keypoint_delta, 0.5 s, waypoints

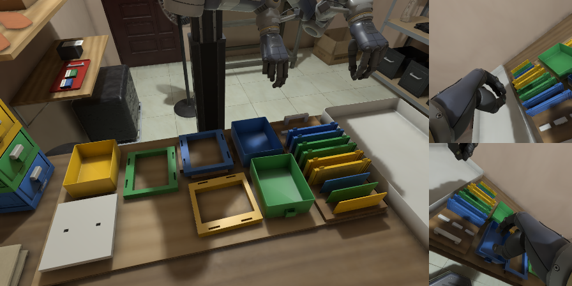R 187 398 684, 1 100 -6, 19 -6 -98, 26, tips 15 26 124, 24 68 125, 6 67 125, -10 40 66, -21 39 60. L 399 348 620, 4 98 -17, -19 18 97, 0, tips 16 -42 121, 23 -55 123, 6 -57 123, -10 -41 65, -21 -39 58. Base. Camera 627, -2 70 71, 100 2 0

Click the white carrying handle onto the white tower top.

R610617531501500489500498498t500500500i500500500m500500500r499500499l500499500 L500499500497504516503498485t499511503i501493502m500494502r499501501l500500502 B500500500
